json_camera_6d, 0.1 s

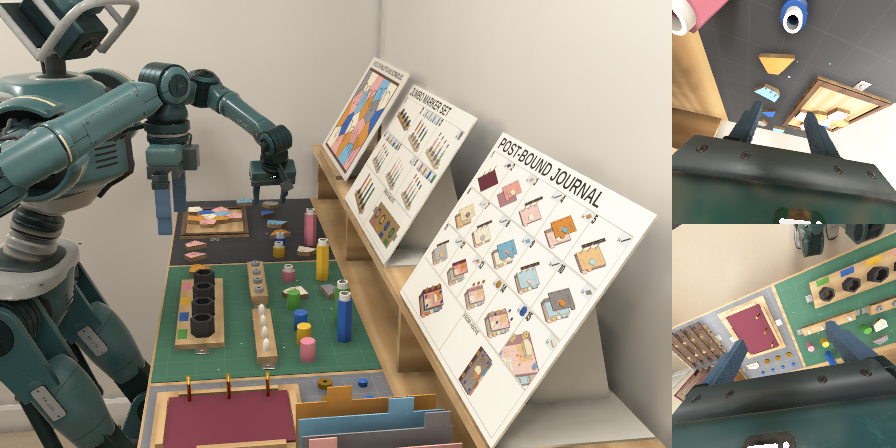R -261 -14 1177, -1 95 31, -1 -31 95, 110. L -173 -67 1921, -15 64 75, -97 6 -24, 59. Base. Camera 652, 2 -95 -31
{"right": {"position": [-0.261, -0.014, 1.177], "rotation": [-1.000, -0.004, -0.014, -0.013, -0.310, 0.951], "gripper": 0.110}, "left": {"position": [-0.173, -0.067, 1.921], "rotation": [0.204, 0.762, -0.615, -0.968, 0.062, -0.244], "gripper": 0.059}, "base": [0.000, 0.000, 0.000]}

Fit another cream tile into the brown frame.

{"right": {"position": [-0.261, -0.014, 1.177], "rotation": [-1.000, -0.004, -0.014, -0.012, -0.311, 0.950], "gripper": 0.110}, "left": {"position": [-0.139, -0.067, 1.878], "rotation": [0.109, 0.738, -0.666, -0.990, 0.024, -0.136], "gripper": 0.059}, "base": [0.000, 0.000, 0.000]}
